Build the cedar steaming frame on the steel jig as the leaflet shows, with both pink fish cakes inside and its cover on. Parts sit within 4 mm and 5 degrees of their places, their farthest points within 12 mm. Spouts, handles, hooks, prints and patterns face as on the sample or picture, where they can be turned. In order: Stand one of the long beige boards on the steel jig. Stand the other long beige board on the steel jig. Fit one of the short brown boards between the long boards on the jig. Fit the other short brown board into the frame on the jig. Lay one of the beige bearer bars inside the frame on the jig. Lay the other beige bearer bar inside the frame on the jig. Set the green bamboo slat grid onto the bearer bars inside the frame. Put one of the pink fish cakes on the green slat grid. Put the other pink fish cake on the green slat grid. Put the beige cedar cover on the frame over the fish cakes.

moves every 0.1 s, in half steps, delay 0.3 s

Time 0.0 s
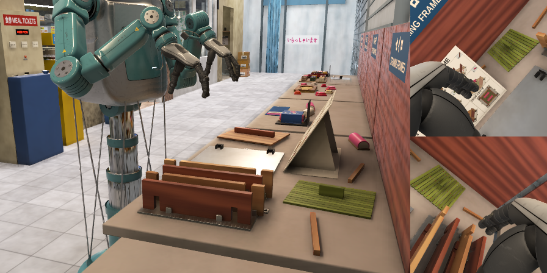C514 R489539534500600500587500451096t515488623i521606624m504606625e407529534 L515536609500600500413500549096t515512623i521394624m504394625e479542666

hold
B500500505
B499500518
B497500534
B496499549
B496499559
B496499564
B496499564
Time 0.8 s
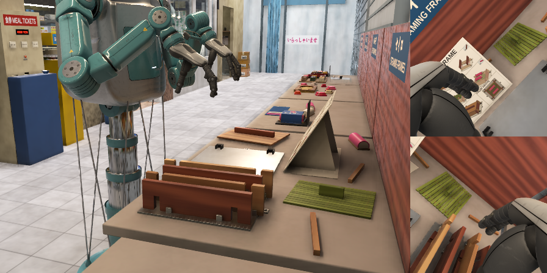C514 R498539542500600500591500459096t515488623i521606624m504606625e416529534 L517536619500600500409500541096t515512623i521394624m504394625e475542672

B496500558
B497500548
B498500534
B499500517
hold
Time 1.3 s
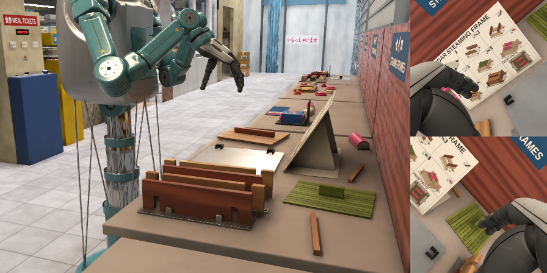C514 R515539562500600500598500480096t515488623i521606624m504606625e435529537 L517536641500600500402500520096t515512623i521394624m504394625e466542684

hold
hold
hold
R500502498 L502502502
R497512492500494500500t500506501i500494501m500494500 L509508515500502500500e508502525
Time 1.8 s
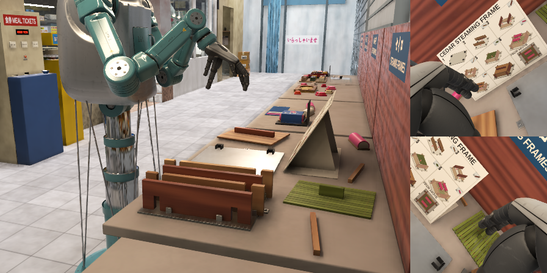C514 R518539567500600500599500484096t515488623i521606624m504606625e441529538 L517536646500600500401500516096t515512623i521394624m504394625e463542687

R495524484500488500500t500511501i500489501m500488500 L519516532500504500500e515502556
R494534475500478500500t500511501i500488501m500488500 L533526555500508500500e520498592
R492538473500470500500t500512500i500488500m500488500 L544536572500514500500e517492618
R492538473500466500500t500512500i500489500m500488500 L549542583500518500500e501492615
R492536473500466500500t500512500i500489500m500488500 L550544587500518500500e485492595
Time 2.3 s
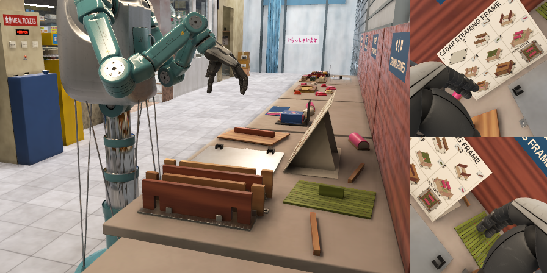C514 R517544563500600500600500493082t515498624i521595626m504596625e436529535 L521540652500600500402500519096t515512623i521394624m504394625e465542698

R493538471500464500500t500512500i500489500m500488500 L552544587498518500500
R493538469500464500500t500511500i500489500m500488500 L552544587498518500500
R493538471500464500500t500510500i500488500m500488500 L552544587500518500500
R493538471500464500500t500509500i500494500m500495500 L552544585500518500500
R493538471500464500500t500508500i500494500m500495500 L547540579500516498500
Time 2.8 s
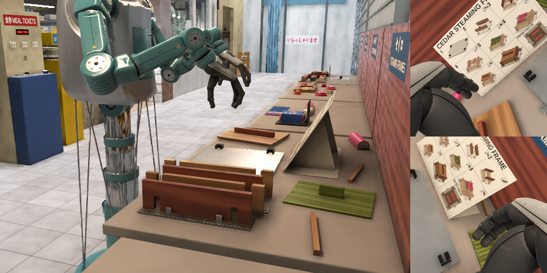C514 R515554556500600500597500526046t515516624i521577626m504577625e427525528 L534551675500600500407500536096t515512623i521394624m504394625e463539723

R493538471500464500500t500503500m500496500 L542536570500514498500
R493538471500464500500m500499500 L531526553500510500500
R493536471500464500500t500504499i500496499m500498499 L519516534
R493538471500462500500t500502500i500500499m500499500 L509508515
R491538471500462500500t500501500i500501500
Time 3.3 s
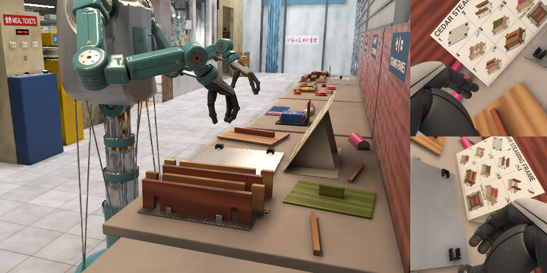C514 R514563549500600500584500554028t515525625i521568626m504568625e424523525 L546561694500600500412500548096t515512623i521394624m504394625e463535733

R493538471500464500500
R492538473498464500500
R494538473498462500500
R494540475500464500500
R494540475500468500500
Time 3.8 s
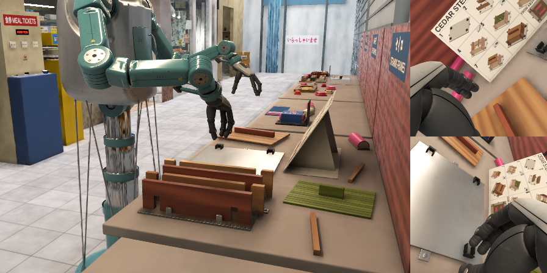C514 R511573541500600500562500579026t515527624i521568625m504567625e428522525 L547562697500600500413500549096t515512623i521394624m504394625e463534735

R494542477500470500500
R496538484498480500500
R497532492498490500500
R498518498
hold
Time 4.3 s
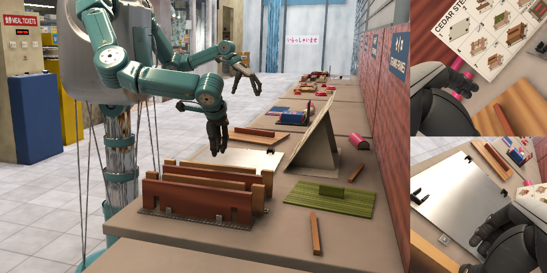C514 R510584535500600501535499594026t515527624i521568625m504567625e438522528 L547562697500600500413500549096t515512623i521394624m504394625e463534735

hold
R502512496
R503526494
R502538496
R502540500t500502500i500497500m500497500
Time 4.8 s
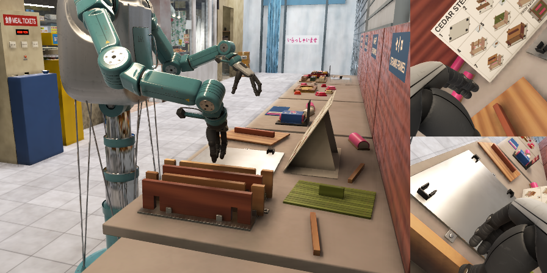C514 R510588534500600500533500594026t515527624i521568625m504567625e441522530 L547562697500600500413500549096t515512623i521394624m504394625e463534735

R500532500t500508500i500491500m500495500
R500520500i500495500m500495500
R500510500t500504500i500494500m500495500
Rt500504500i500495500m500495500
Rt500504499i500496499m500499499
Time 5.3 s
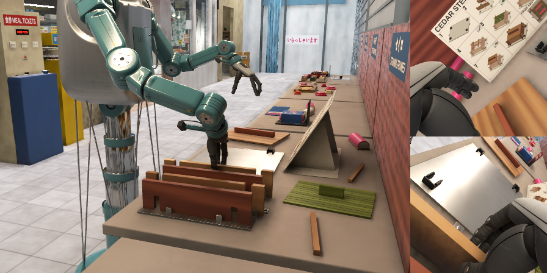C514 R510597534500600500533500594015t515532624i521562626m504563625e445523534 L547562697500600500413500549096t515512623i521394624m504394625e463534735

Rt501513496i499493497m500498498
Rt502520492i499489495m500496497
Rt502517494
R500500500t502517493i500487495m500494498
Rt502518493i500486495
Rt502519493
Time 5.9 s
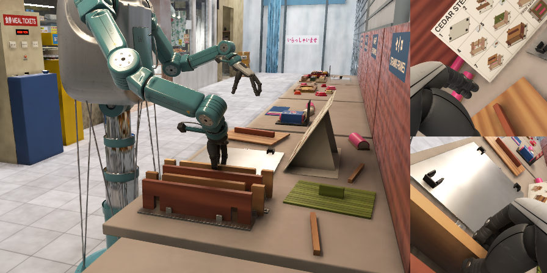C514 R510597534500600500533500594010t515535624i521560625m504561625e445523534 L547562697500600500413500549096t515512623i521394624m504394625e463534735

hold
R500498500
R500490500
R500476500
R500456502500502500500
R499444510500506500500
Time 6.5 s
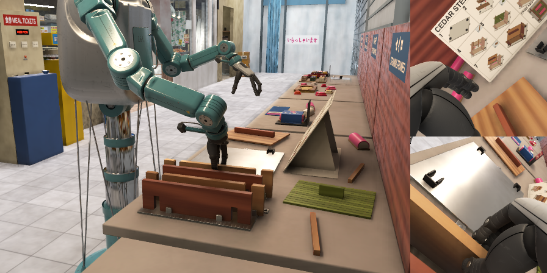C514 R510597534500600500533500594010t515535624i522559625m504560625e445523534 L547562697500600500413500549096t515512623i521394624m504394625e463534735

R497448534500516500500
R495462558500528500500
R492476568500536500500
R494484566502540500500t502518493i498488495
R494488564502540500500
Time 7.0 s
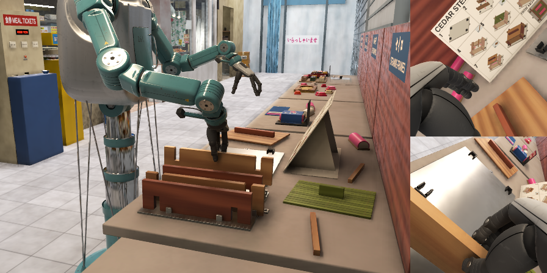C514 R510587537500600499539501592010t515535624i522559625m504561625e437523530 L547562697500600500413500549096t515512623i521394624m504394625e463534735

R496492564502538498500
R494494564502538498500
R494494564502538500500
R494496564502538500500t503519493i500486495
R494498564500538500500
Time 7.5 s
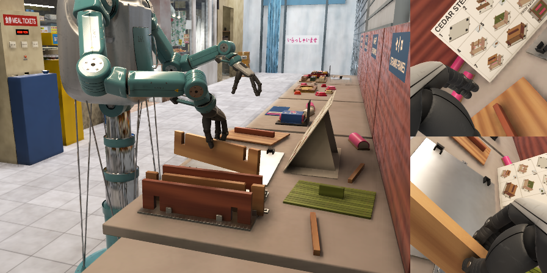C514 R508583556500600499571500571010t515535624i521560625m504560625e422529530 L547562697500600500413500549096t515512623i521394624m504394625e463534735

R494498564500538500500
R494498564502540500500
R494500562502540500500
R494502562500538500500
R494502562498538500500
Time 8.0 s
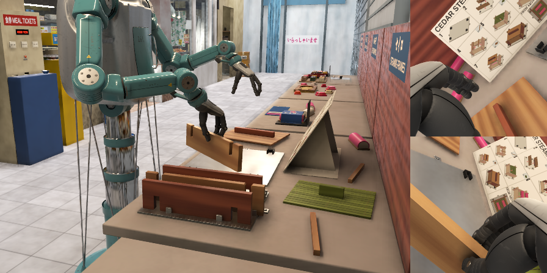C514 R507582571500600500589500545010t515535624i522560625m504560625e418535537 L547562697500600500413500549096t515512623i521394624m504394625e463534735

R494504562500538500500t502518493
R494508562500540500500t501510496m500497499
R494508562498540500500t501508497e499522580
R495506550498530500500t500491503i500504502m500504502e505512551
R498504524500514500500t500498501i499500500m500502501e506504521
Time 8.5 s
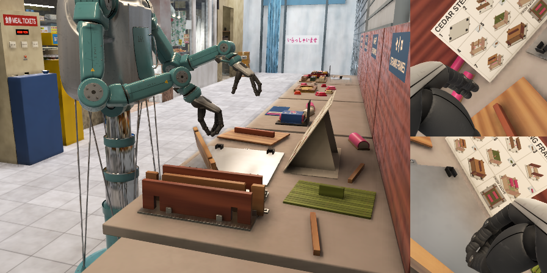C514 R505583590500600501600500507000t516545621i521553623m504555623e414547563 L547562697500600500413500549096t515512623i521394624m504394625e463534735

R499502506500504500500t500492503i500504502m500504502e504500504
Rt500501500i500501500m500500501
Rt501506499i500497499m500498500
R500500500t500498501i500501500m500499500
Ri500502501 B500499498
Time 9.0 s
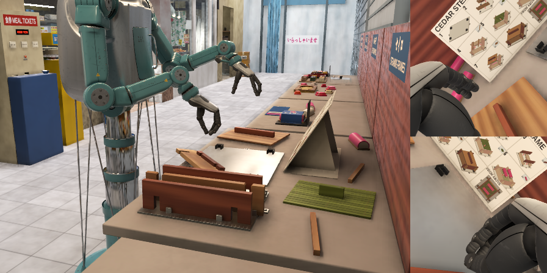C514 R504584598500600500599500488003t515539623i521556625m504558625e415549569 L547562697500600500413500549096t515512623i521394624m504394625e463534735

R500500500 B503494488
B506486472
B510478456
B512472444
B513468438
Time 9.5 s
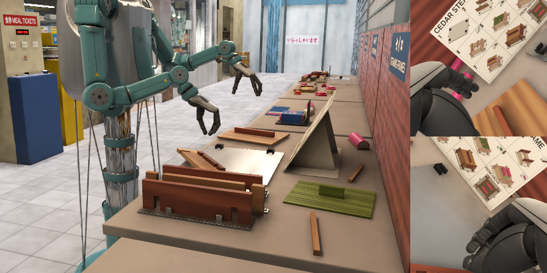C514 R503583595500600500599500486004t515538624i521557625m504557625e413549566 L549562692500600499414500551096t515512623i521394624m504394625e468534730

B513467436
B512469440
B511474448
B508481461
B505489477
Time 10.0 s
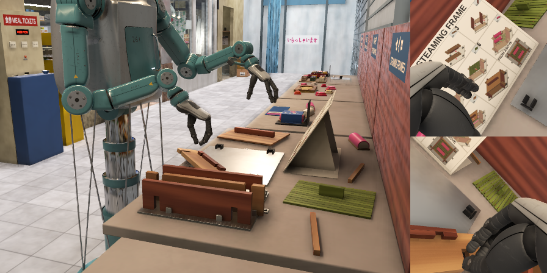C514 R493584558500600500593500464005t515537624i521557625m504557625e398549550 L560562642500600500427500569096t515512623i521394624m504394625e490534697

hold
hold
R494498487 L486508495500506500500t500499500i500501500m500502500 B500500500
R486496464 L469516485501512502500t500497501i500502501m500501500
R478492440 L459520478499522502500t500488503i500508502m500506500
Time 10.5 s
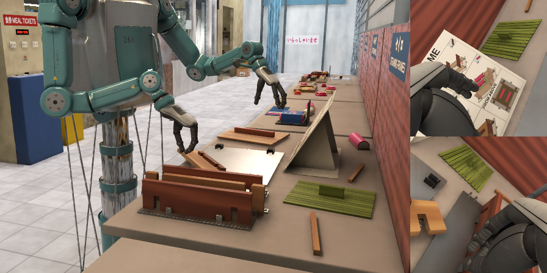C514 R486584542500600500589500455005t515537624i521557625m504557625e392549546 L561562619500600500435500576096t515512623i521394624m504394625e495534684

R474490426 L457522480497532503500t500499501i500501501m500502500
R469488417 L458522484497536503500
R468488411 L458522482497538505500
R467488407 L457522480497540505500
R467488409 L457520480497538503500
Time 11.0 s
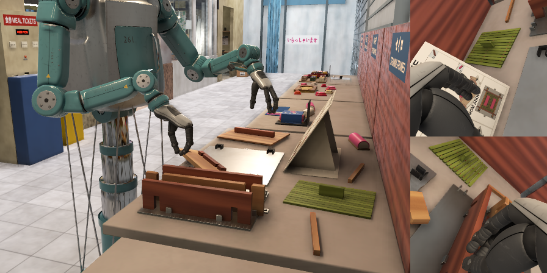C514 R481582529500600500589500455005t515537624i521557625m504557625e386546536 L552567616498600499451500587093t515506625i521399626m504398625e493535686

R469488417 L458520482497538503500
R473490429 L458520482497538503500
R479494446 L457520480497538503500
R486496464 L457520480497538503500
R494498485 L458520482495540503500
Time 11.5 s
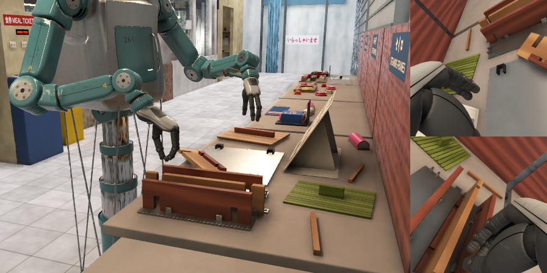C514 R473579505500600500589500455005t515537624i521557625m504557625e378539523 L540572610494600498484501599096t515509624i521397625m504397625e493535686

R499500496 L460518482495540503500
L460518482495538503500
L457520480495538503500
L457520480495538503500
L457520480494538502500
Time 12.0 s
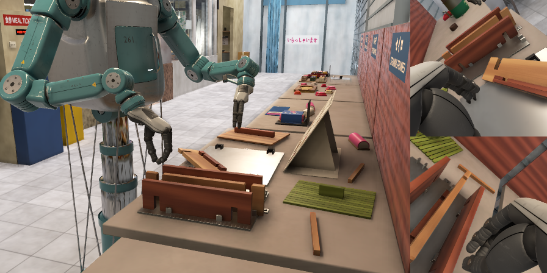C514 R470578499500600500589500455005t515537624i521557625m504557625e377537521 L529578605491600496521505598096t515509624i521397625m504397625e495535682

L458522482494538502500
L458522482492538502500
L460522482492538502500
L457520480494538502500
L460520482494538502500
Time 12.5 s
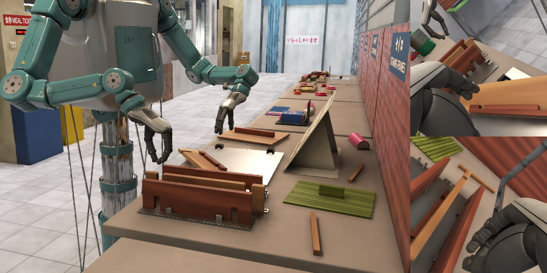C514 R470578499500600500589500455005t515537624i521557625m504557625e377538521 L517583600487599495554511584096t515509624i521397625m504397625e495536675

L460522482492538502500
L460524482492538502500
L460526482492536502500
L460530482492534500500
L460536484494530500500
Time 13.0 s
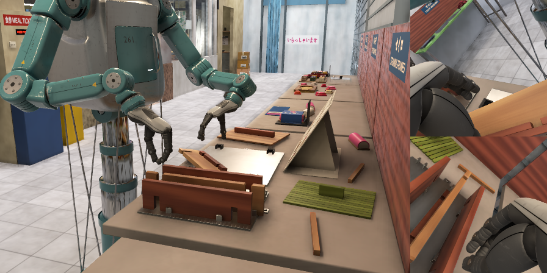C514 R470578499500600500589500455005t515537624i521557625m504557625e377538521 L506589595483598493579517558096t515509624i521397625m504397625e496537666

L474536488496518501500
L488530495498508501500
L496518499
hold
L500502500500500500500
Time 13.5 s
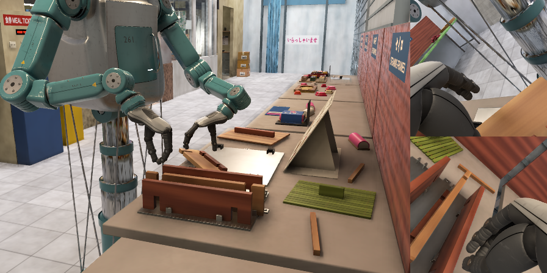C514 R470578499500600500589500455005t515537624i521557625m504557625e377538521 L497597591481598492591521536096t515509624i521397625m504397625e495538658

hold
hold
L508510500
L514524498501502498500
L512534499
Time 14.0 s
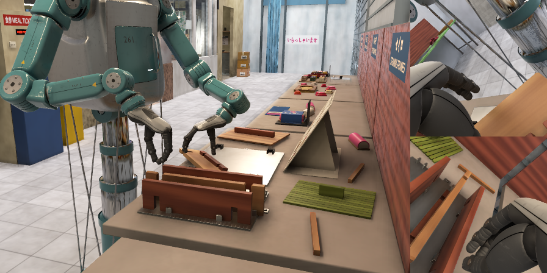C514 R470578499500600500589500455005t515537624i521557625m504557625e377538521 L497600591481598492591521535096t515509624i521397625m504397625e494538657

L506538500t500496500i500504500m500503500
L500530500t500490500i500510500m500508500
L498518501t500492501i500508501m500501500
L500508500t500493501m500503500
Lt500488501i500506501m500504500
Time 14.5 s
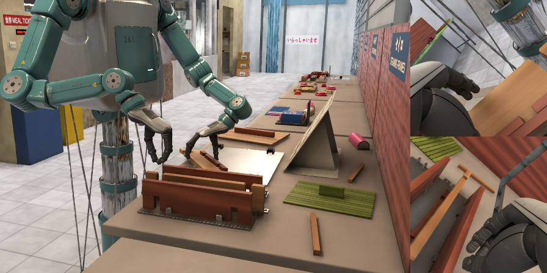C514 R470578499500600500589500455005t515537624i521557625m504557625e377538521 L499607591481598493592520534092t515507624i521400625m504399625e495537651

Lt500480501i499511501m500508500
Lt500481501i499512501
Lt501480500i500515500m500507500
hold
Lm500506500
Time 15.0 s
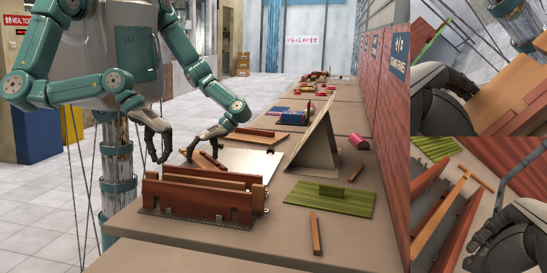C514 R470578499500600500589500455005t515537624i521557625m504557625e377538521 L499608591482598493592519534077t515498625i521407626m504406625e495537651

L498502501
Lt500479500
hold
R501498502t500496500i500503500m500503500
R505492509501494498500t500491500i500508500m500509500 L500492500
R510486516505488495500t500486500i500513500m500513500 L499476498
R513482519508480492500i500511500m500511500 L498450486495496503500
R512480522510474491500 L495432474492490508500
R512480522511472489500 L493426458485482514500
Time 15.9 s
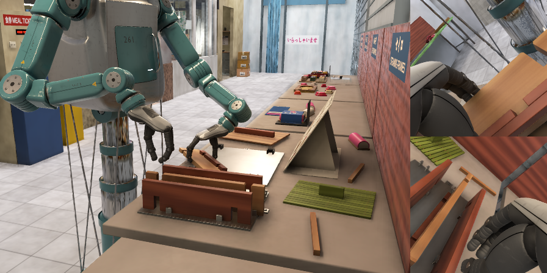C514 R471577500501600501591499458016t515532624i521562625m504563625e377537521 L499607591482598493592519534077t515498625i521407626m504406625e495537651

R514480521513470486500 L489428445480476520500t502480500i499514501
R514480521512468484500 L487432437481474522500
R512480522510468483500 L486436433481474522500
R512480522510470483500 L488436431481476524500
R512482522510470483500 L488438431480476524500
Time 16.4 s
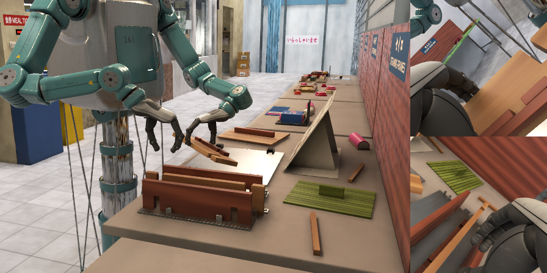C514 R475571507511598514598491484034t515523624i521571625m504571625e375532514 L496588578472593476581536546077t516498625i521407626m504406625e493539654

R512482522509470481500 L488440431482476526500
R512482522509470481500 L486440433484476527500
R512480522509470479500 L487442437486478525500
R514480521507472480500 L487448443487482522500e484502479
R514480523506472478500 L491458457492488515500e499498488
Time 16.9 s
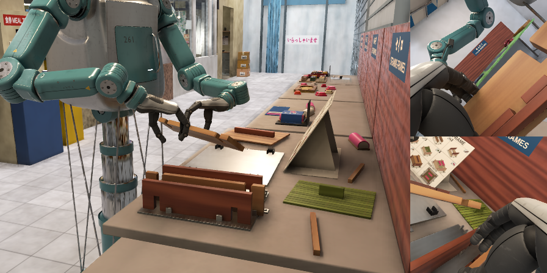C514 R479566514522594526596475510034t515523624i521571625m504571625e375529509 L492571559459579455558561554077t516498625i521407626m504406625e487540648

R513482524504472478500 L495472472496494507500e504496493
R513482524504472476500 L498486486t499480500
R514482521504472476500
R514482521504474476500
R514480523503474474500
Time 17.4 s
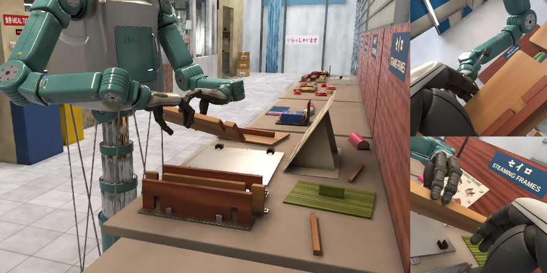C514 R483560520532587538583455533034t515523624i521571625m504571625e380531511 L490561548455571446545570555077t516498625i521407626m504406625e486540644

R513482524501474475500
R512482522501476475500
R512482522501478475500
R512484522500480477500
R512484520500486484500
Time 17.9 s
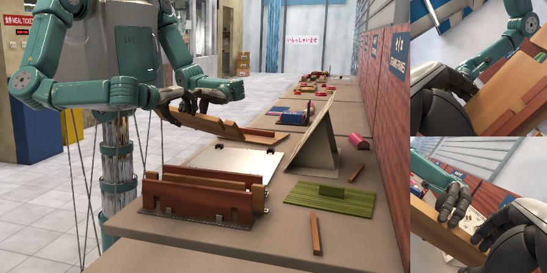C514 R487555526541577549560437549034t515523624i521571625m504571625e389535514 L490561548455571446545570555077t515498625i521407626m504406625e486540644

R511488518499492490500 L500498500
R507492511501496496500
hold
hold
hold
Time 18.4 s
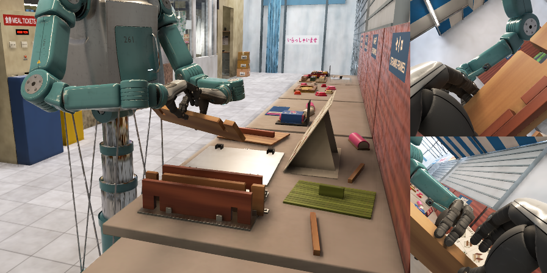C514 R490551531545571554545430555034t515523624i521571625m504571625e394537515 L490561548455571446545570555077t515498625i521407626m504406625e486540644

R501504502501502502500
R503508503503504505500
R505510505504504507500
R508510506503504505500
R511516511
R512522515501502502500
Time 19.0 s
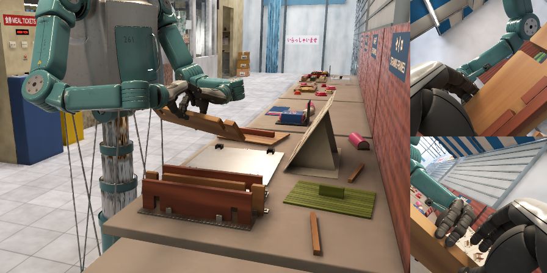C514 R490552532544571555548430552034t515523624i521571625m504571625e394537516 L490561548455571446545570555077t515498625i521407626m504406625e486540644

R512522515
R510518514
R506510509
hold
hold
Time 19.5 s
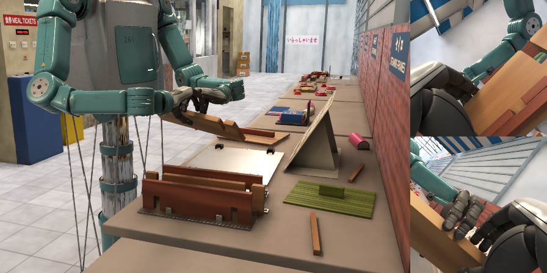C514 R493557535544571555550430551034t515523624i521571625m504571625e396538518 L490561548455571446545570555077t515498625i521407626m504406625e486540644

Rt500503500i500498500m500498500
Rt500509500i500492500m500493500
Rt500512500i500489500m500489500
Rt500511500i500488500m500489500
Rt500503499i500498499m501500500
Rt501509497i500495498m500499499
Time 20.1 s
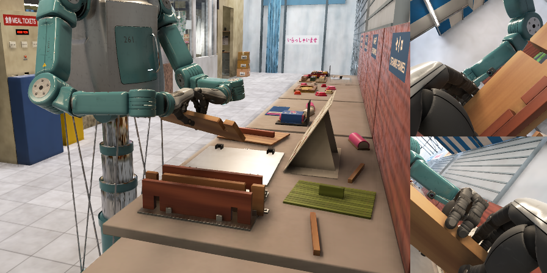C514 R494558536544571555550430551020t515530624i521564625m504565625e397539519 L490561548455571446545570555077t515498625i521407626m504406625e486540644

Rt502517494i499490496m500496498
Rt502520493i499487496m500494498
Rt502518493i499487495m500494498
Rt502519493i500486495m500494498
hold
hold
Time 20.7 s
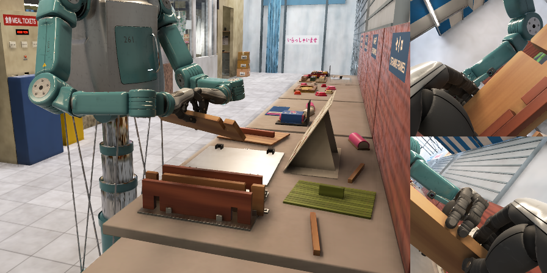C514 R494558536544571555550430551010t515536624i521560625m504561625e397539519 L490561548455571446545570555077t515498625i521407626m504406625e486540644

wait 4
Lt500490501i500507501m500503500
Lt499500500i500501500m500501500
Lt500501500i500499500m500499500
Lt500501500i500498500m500498500
Lt500501500i500498500m500497500
Lt500502500i500497500m500497500
Rm501493497 Lt500507500i500493500m500492500
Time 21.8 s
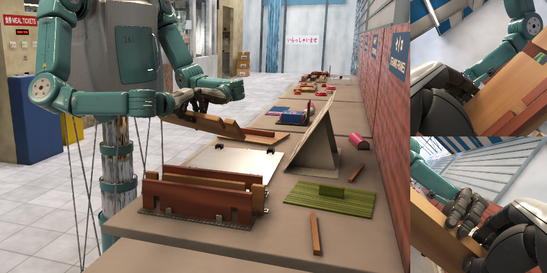C514 R494558536544571555550430551010t515535624i522560625m504561625e397539519 L490561548455571446545570555080t515501625i521405626m504405626e486540644

Lt500509499i500493500
Lt500506499
hold
hold
hold
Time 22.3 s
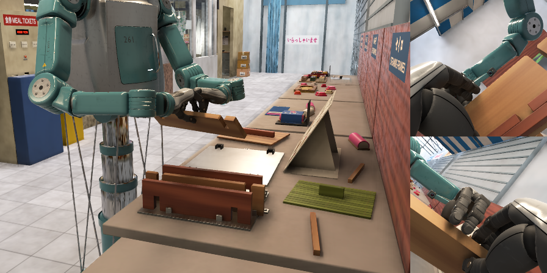C514 R494558536544572554550430551010t515535624i522559625m505561625e397539519 L490561548455571446545570555096t515509624i521397625m504397626e486540644

hold
L501500502
L501498504
L503494505
L509488510
